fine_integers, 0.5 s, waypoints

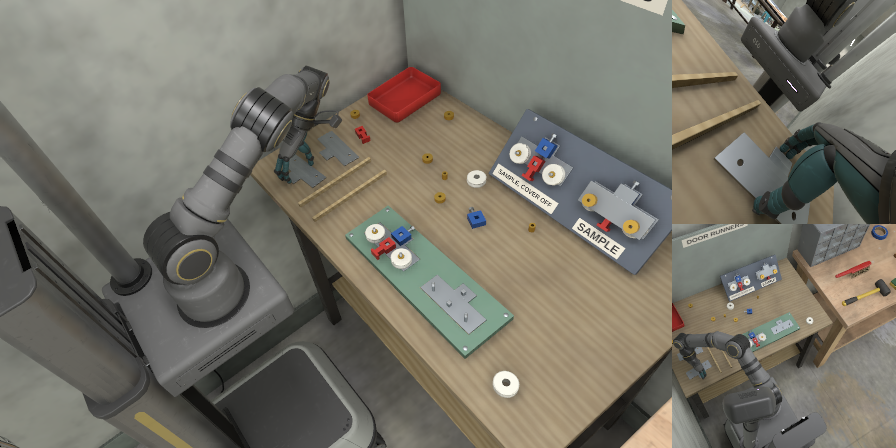R 386 205 14, 0 0 -100, -100 -10 0, 60, tips 13 1 105, 18 74 105, 4 74 105. Base. Camera 70 -662 891, 25 59 -77, 80 -57 -17
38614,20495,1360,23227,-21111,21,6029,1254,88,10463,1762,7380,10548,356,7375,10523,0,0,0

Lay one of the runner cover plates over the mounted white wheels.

38616,20499,1329,23228,-21109,23,3593,1333,1927,10398,1757,6184,10438,359,6540,10427,-5,8,0
